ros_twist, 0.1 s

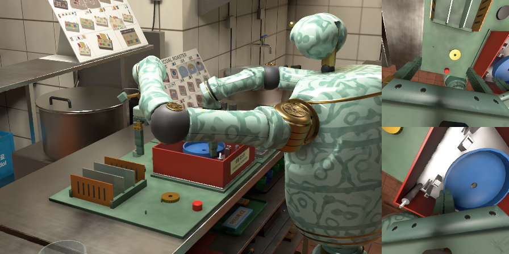R 429 81 954, 0 0 -100, 87 -49 0, 1. L 454 341 1057, -1 0 -100, 17 -99 -1, 110. Base. Camera -484 1322 1567, 60 -74 -32, -78 -63 -1

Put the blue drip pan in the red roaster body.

right_twist: {linear: {x: 0.000, y: -0.012, z: -0.021}, angular: {x: 0.00, y: -0.04, z: 0.00}}
right_gripper: {position: 0.000}
left_twist: {linear: {x: 0.000, y: 0.000, z: 0.000}, angular: {x: 0.00, y: 0.00, z: 0.00}}
left_gripper: {position: 0.110}
cmd_vel: {linear: {x: 0.000, y: 0.000}, angular: {z: 0.00}}
